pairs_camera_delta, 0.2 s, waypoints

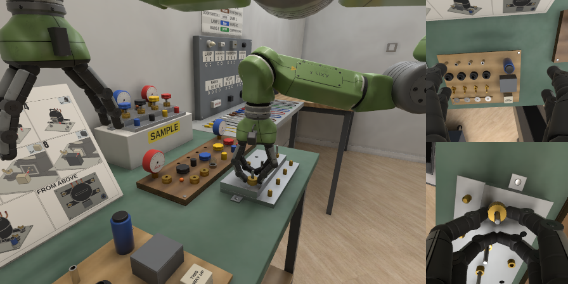R 102 81 616, 0 94 35, -97 -9 24, 18, tips 18 -16 146, 18 18 146, -18 5 141, -18 -5 142. L -214 -16 357, 0 94 35, 59 -29 76, 126, tips 18 74 147, 18 -74 147, -18 -74 147, -18 74 147. Base. Camera 323, 0 -94 -35

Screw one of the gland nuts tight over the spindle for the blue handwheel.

R: position x=+5 y=+1 z=-3 rotation rx=+0.1 ry=+18.3 rz=+6.8 grip=-15 thumb thumb_x=+0 thumb_y=+27 thumb_z=-14 index index_x=+0 index_y=-38 index_z=-22 middle middle_x=+0 middle_y=-23 middle_z=-14 ring ring_x=+0 ring_y=+23 ring_z=-14 | L: position x=+0 y=+0 z=+0 rotation rx=+0.0 ry=+0.0 rz=+0.1
